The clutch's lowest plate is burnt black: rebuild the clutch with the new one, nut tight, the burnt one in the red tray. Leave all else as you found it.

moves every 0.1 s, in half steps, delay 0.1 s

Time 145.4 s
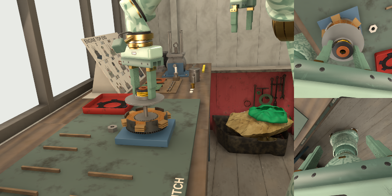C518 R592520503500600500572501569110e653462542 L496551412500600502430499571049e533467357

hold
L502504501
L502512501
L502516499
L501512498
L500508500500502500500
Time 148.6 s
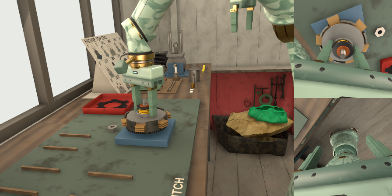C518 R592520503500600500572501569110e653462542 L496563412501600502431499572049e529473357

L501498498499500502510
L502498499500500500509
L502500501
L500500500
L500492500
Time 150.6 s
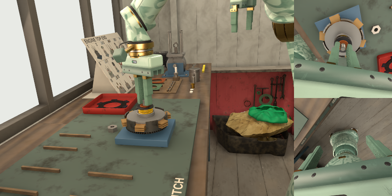C518 R592520503500600500572501569110e653462542 L496557412501600502431499572018e531470357

L499500498
hold
L499500498
L499500498
hold
L499500502
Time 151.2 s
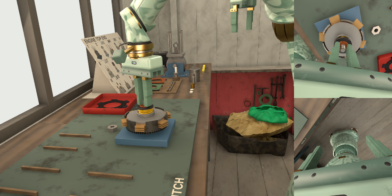C518 R592520503500600500572501569110e653462542 L496557412501600502431499572018e531470356

L501500504
L503500505
L504500501
L504500495
L504500493
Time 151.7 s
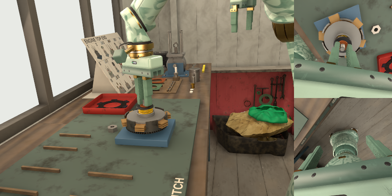C518 R592520503500600500572501569110e653462542 L496557412500600502431499572018e531470357

hold
L501496498
L499492502
L499484502
L500478500
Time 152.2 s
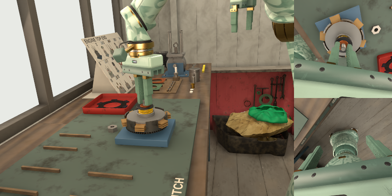C518 R592520503500600500572501569110e653462542 L496555412500600502431499572018e532469357

L498470501
L493464504
L480470511500500500508
L465486519
L446504526500500500516
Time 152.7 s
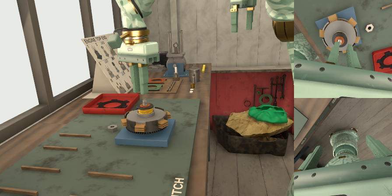C518 R592520503499600500572501569110e653462542 L491548414500600502431499572026e531466360

L427518535
L424530538500500500507
L429544535
L441552528501502502503
L459552519
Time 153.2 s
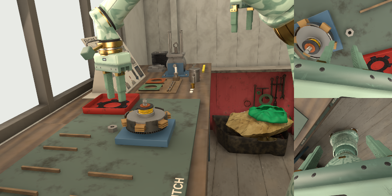C518 R592520503500600500572501569110e653462542 L473558423501600501431500572046e519474376

L476554512
L490560505
L500556500
L502542499
L501522498
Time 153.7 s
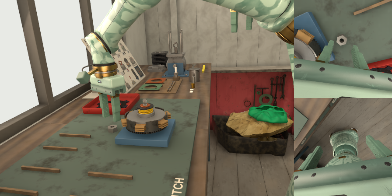C518 R592520503500600500572501569110e653462542 L469572425500600501431499572046e515481381

L501508498500500500500
L500500500
hold
hold
L501502496
L502508494
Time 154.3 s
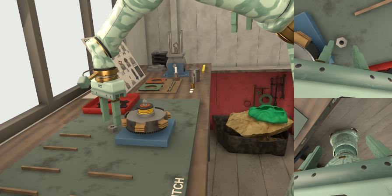C518 R592520503500600500572501569110e653462542 L469573425500600501431499572046e515481381

L502514492
L502518492
L501518496
L500512500
hold
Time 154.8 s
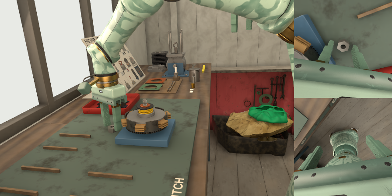C518 R592520503500600500572501569110e653462542 L469578423500600501431499572046e514484381

hold
L502498499500500500460
L502500499500500500460
L500500500500500500469
hold
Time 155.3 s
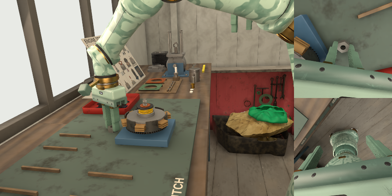C518 R592520503499600500572501569110e653462542 L470578423500600501431499572026e514484381

hold
hold
L501486498
L501468498
L504442499
L509422497
